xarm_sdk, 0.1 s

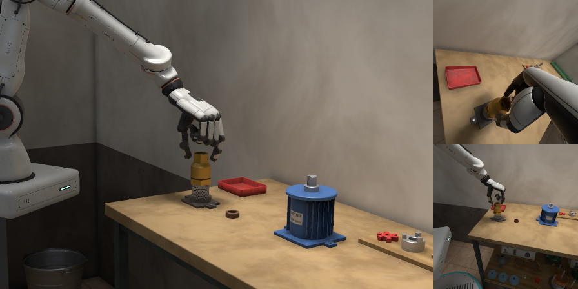R 515 313 147, 0 -1 -100, 98 18 0, 34, tips 22 28 176, 21 105 178, 9 61 105, -14 57 94, -30 56 84. Base. Camera 1474 -1476 585, -44 87 -20, 89 46 2
arm.set_servo_cartesian([515.0, 312.8, 147.1, -179.8, 0.7, 100.3])
arm.set_gripper_position(211)
arm.move_thumb(21.5, 28.1, 176.3)
arm.move_index(21.5, 105.2, 178.2)
arm.move_middle(9.0, 61.3, 105.2)
arm.move_ring(-13.9, 57.3, 93.6)
arm.move_little(-30.1, 55.7, 84.5)
base.move(0.0, 0.0, 0.0)

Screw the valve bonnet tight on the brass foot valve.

arm.set_servo_cartesian([515.6, 313.0, 148.2, -180.4, 0.5, 107.2])
arm.set_gripper_position(213)
arm.move_thumb(20.9, 28.0, 176.3)
arm.move_index(21.4, 104.8, 178.1)
arm.move_middle(8.9, 61.4, 105.4)
arm.move_ring(-14.0, 57.6, 93.5)
arm.move_little(-30.4, 55.8, 84.1)
base.move(0.1, 0.0, 0.0)
